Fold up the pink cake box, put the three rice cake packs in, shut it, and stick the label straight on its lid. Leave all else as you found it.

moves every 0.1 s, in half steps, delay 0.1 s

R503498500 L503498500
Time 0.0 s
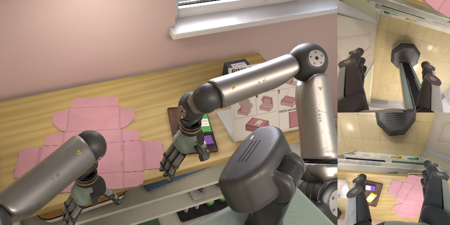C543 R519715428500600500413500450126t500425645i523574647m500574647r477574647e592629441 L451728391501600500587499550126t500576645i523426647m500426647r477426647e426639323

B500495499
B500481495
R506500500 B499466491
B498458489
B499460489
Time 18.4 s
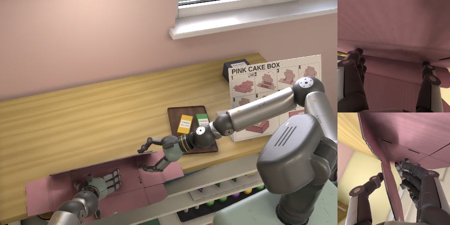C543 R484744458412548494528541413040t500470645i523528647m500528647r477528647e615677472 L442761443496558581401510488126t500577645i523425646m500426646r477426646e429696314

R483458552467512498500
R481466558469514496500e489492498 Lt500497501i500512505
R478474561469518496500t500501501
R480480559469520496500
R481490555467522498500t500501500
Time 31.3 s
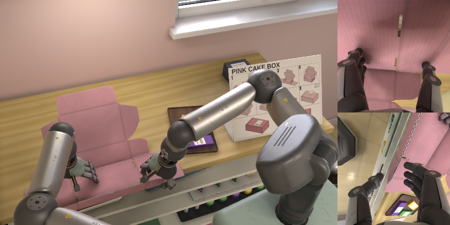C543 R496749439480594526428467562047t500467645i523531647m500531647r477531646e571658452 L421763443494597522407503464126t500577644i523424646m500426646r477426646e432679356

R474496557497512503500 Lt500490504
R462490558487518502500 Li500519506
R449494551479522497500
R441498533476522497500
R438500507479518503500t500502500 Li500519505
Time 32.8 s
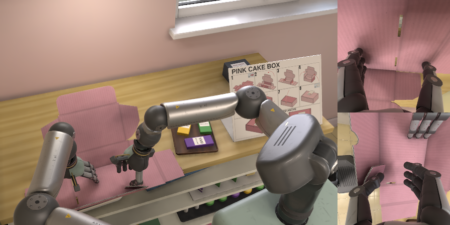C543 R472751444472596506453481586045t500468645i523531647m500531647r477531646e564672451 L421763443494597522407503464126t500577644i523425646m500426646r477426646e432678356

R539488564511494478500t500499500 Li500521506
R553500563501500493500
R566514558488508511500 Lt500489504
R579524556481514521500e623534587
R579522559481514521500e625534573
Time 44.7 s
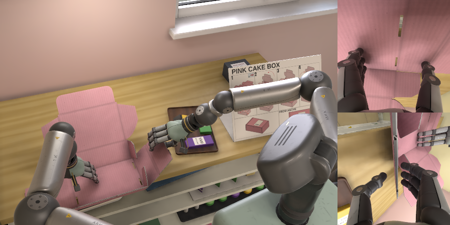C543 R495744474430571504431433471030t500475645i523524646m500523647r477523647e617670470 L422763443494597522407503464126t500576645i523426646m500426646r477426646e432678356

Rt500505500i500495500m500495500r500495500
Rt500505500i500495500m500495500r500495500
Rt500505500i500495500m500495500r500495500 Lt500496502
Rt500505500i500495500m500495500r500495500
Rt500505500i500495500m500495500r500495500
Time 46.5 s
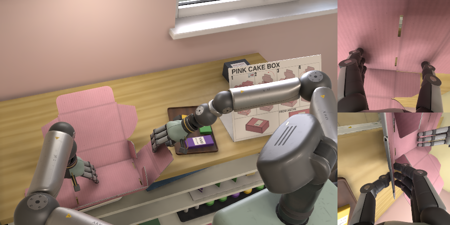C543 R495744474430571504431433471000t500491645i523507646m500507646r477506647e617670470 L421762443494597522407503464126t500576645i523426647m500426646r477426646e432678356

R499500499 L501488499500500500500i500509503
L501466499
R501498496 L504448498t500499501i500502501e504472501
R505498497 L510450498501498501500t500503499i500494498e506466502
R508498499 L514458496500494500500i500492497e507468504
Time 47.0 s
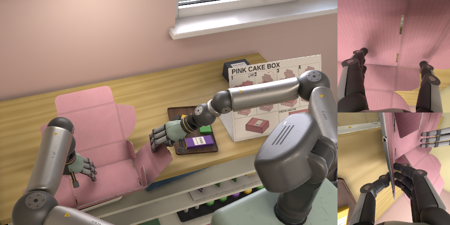C543 R494744473430571504431433471000t500491645i523507646m500507646r477506647e617670470 L421757443495597522407503464126t500572646i523434649m500426646r477426646e432675355

R516500506 L521466494500488497500e507470504
R525500511 L527470494500484494500t500502499e509466502
R535498515 L536470492498480493500e509468502
R545498518499498501500 L542470489498476493500e509472502
R552498522 L546474490499472492500e506480500
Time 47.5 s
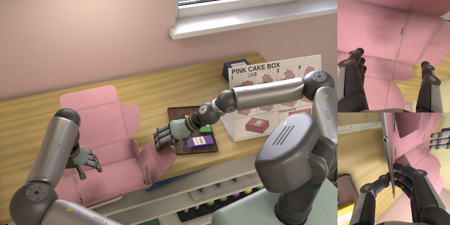C543 R499744476430571504431433471000t500491645i523507646m500507646r477506647e622670470 L427748442496598521412506453126t500575645i523426647m500426646r477426646e434666354

R555500525 L547476489499470492500e506482500
R557500526 L549478487498470490500e507480501
R557500526 L547480489498470490500e506484502
R555498525500498500500 L546482490499472492500e503492503
R554498524 L545484489499474492500e504488501
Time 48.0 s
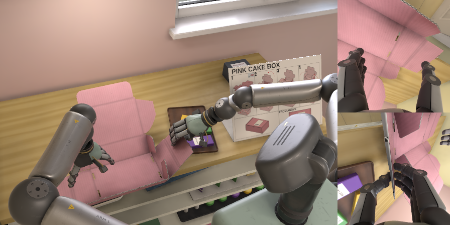C543 R513744483429570503432433471000t500491645i523507646m500507646r477506647e636671469 L440741439498598520429513430126t500576645i523426646m500426646r477426646e435660353

R547500520 L536486489499476492500e507482501
R538500518 L532488491500480494500e506486502
R529498512 L525492493500486494500e503494503
R520498510 L515494495500492497500
R510500504501498499500 L508498497
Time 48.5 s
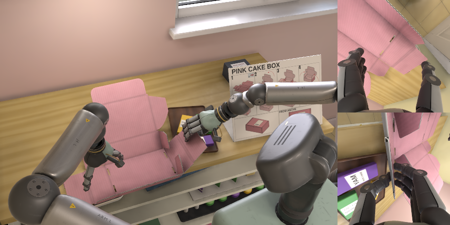C543 R525744488429570503432433470000t500491645i523507646m500507646r477506647e647672466 L450738437500598519446516417126t500576645i523426646m500426646r477426646e436657352

hold
R501498499500500500500
hold
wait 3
L501496499
R501498496 L503496497501498499500
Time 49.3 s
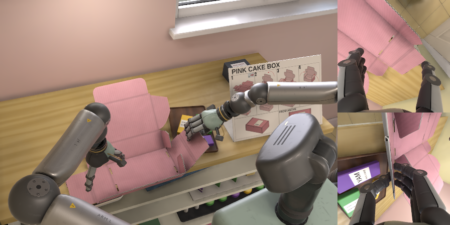C543 R526744489429570502432433470000t500491645i523507646m500507646r477506647e648672466 L451738437501598519447517417126t500576645i523426646m500426646r477426646e436657352

hold
L501498496500500500500
R501498499
L501500499
R503498497 L501500499
R502498494 L502498494 B502499500
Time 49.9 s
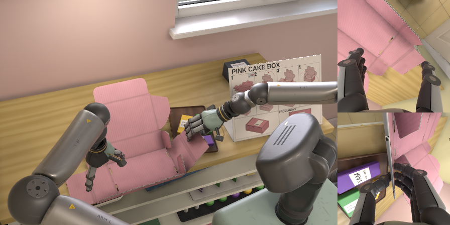C543 R526744488429570502432433470000t500491645i523507646m500507646r477506647e648672466 L451738436501598519448517416126t500576645i523426646m500426646r477426646e436657351

R504498490 L502498489 B504497501
R505498486 L502498489 B507496502
R506500481500502500500 L503500484500502500500 B508495502
R506500478 L503500481 B510494502
R507498474 L504498477 B511494503
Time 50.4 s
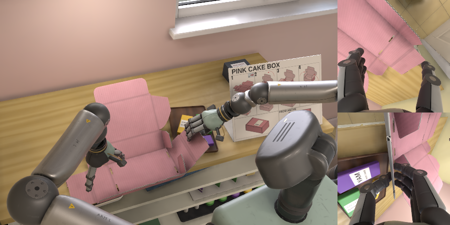C543 R527744488429570503432433470000t500491645i523507646m500507646r477506647e649672469 L451738436501598520448517417126t500576645i523426646m500426646r477426646e435658352

R505498473 L506498476 B512493504
R505498470500502500500 L504498474500502500500 B513493504
R508498470e503494497 L504498474 B513492503
R507500471 L504498474 B513493503
R507500471 L504498474 B513493503
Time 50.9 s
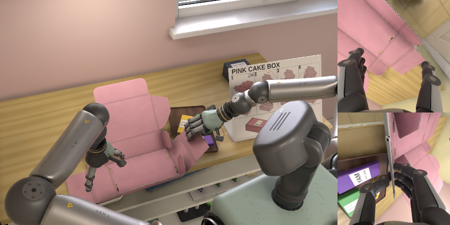C543 R527744488429570503432433470000t500491645i523507646m500507646r477506647e650672476 L451738437501598520448517417126t500576645i523426646m500426646r477426646e434659352

R507498471499502499500 L504498477500502500500 B512493503
R506498476 L503500479 B511494503
R506498478 L504498480 B509495503
R505498483 L503498484 B508496502
R502498486 L502498489 B506496502
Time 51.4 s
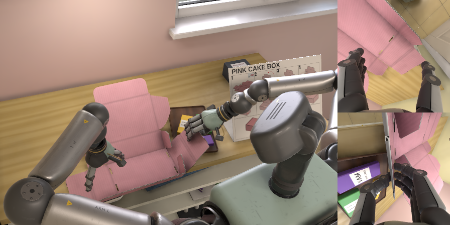C543 R526744489429571502432433470000t500491645i523507646m500507646r477506647e650672484 L451738437501598520448517416126t500576645i523426646m500426646r477426646e433660352

R502498491 L502498491 B504498501
hold
L501498496
hold
hold
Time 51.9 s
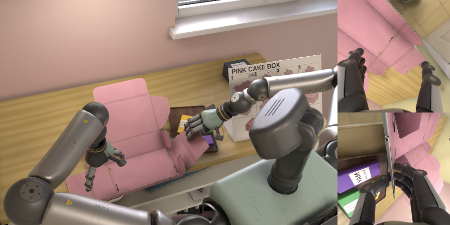C543 R526744489429571502432433470000t500491645i523507646m500507646r477506647e650672486 L451738437501598520448517416126t500576645i523426646m500426646r477426646e432661352

hold
Rt500510496i500495498m500495498r500494498 Lt500499500i500502500m500501500r500501500
R503498497500502500500t500504498i500498499m500498499r500498499 Lt500495500i500505500m500505500r500505500
R502498494t500499500i500501500m500501500r500501500 Lt500492500i500508500m500508500r500508500
R504494493500502500500 Lt500490500i500510500m500510500r500510500
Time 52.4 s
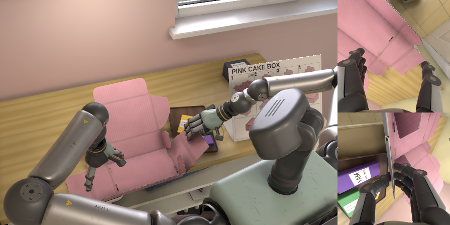C543 R526744489430571502432433470000t500491645i523507646m500507646r477507647e650672486 L451738437501598520448517416126t500574645i523429647m500428647r477428647e432661352

R509482492t500499500i500501500m500501500r500501500 Lt500490500i500510500m500510500r500510500
R517466493501502499500i500501500m500501500 Lt500491500i500511500m500511500r500511500
R527442494502500494500t500498500i500503500m500503500r500503500 Lt500493500i500511500m500511500r500511500
R531424495504500490500t500493500i500506500m500506500r500507500 Lt500494500i500511500m500511500r500511500
R522430493506500484500t500490500i500509500m500510500r500511500e495446488 L501498496t500494499i500511500m500511500r500511500
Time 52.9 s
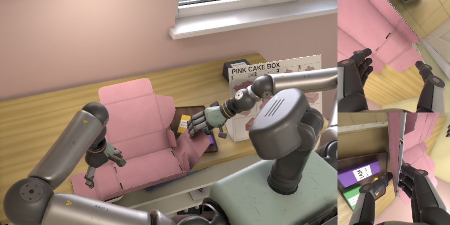C543 R530737487431572504430435470003t500488645i523510647m500509647r477508647e653669483 L451738437501598520448517416099t500561646i523444647m500444647r477444647e432661352

R506450490507498477500t500488500i500511500m500512500r500512500 L502498494500496500500t500493499i500512500m500512500r500512500e503492500
R471472482506496466500t500488500i500512500m500512500r500512500 L504500490501492499500t500492499i500512500m500512500r500512500e504490493
R439488473507496456500t500488500i500513500m500512500r500512500 L503500487501492499500t500491500i500512500m500512500r500512500e502494491
R423492466510496450500t500487499i500513500m500512500r500512499 L505500486501490499500t500490500i500511500m500511500r500511500e501496490
R420494464508496451500t500484499i500513500m500512500r500512500 L506500481500486497500t500490500i500505500m500505500r500505500
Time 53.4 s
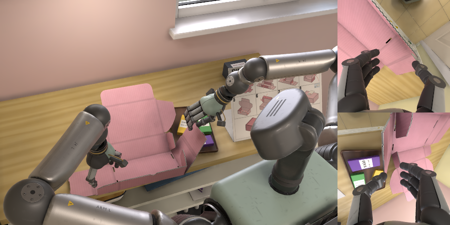C543 R527726484452587507417457465033t500474645i523524646m500524647r477524647e634650483 L452738435501598520452518414073t500551645i523461647m500461647r477461647e433659350

R420494461507496456500t500486499i500512500m500512500r500512500 L509498478501486496500t500490500i500504500m500505500r500505500
R420494461506496457500t500487500i500512500m500512500r500513500 L513496479503484497500t500490500
R417502461505496467500t500490500i500511500m500512500r500512500 L515496474503478497500t500490500
R416516463505498483500 L518498465502470494500t500493499i500505499m500505499r500505499
R424536468 L523500459504464493500t500499500i500501500m500501500r500501500
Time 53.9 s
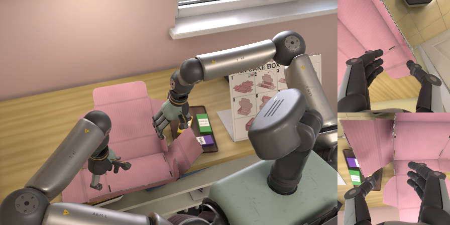C543 R505725474491599511408496461068t500455645i523542647m500542647r477542647e585637469 L453738429500598522467521408052t500538645i523468647m500468647r477468647e432661345

R436556476 L524500457504460493500t500498500
R458568487 L523500462504462493500t500498500m500498500r500498500
R483574495 L518500468504464496500
R499578499 L513502477504470496500
R504582498 L510502485504476496500
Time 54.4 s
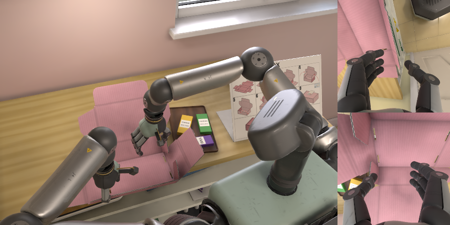C543 R490740469494599512408499461076t500452645i523546647m500546647r477546647e566648464 L458738419498597525502526403047t500534645i523469647m500469647r477469647e432666335

R503574497 L504516493505480497500
R503562497 L499536499507484498500
R504552498 L493546507508490499500e498518493
R505542497 L491546513507494501500e496520499
R505528497 L486538525506498502500
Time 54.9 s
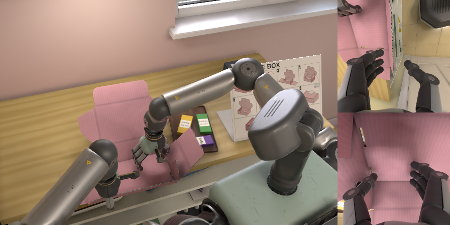C543 R490760469494599512408499461076t500452645i523546647m500546647r477546647e563659468 L458745418496595531520531407047t500534645i523469647m500469646r477469646e431671331

R507526495 L480530538506500502500
R507526495i500501502 L478512552
L481490563499500499500
Rt500500501 L494480570490500496500
Ri500502503 L510484573483500493500t500499500
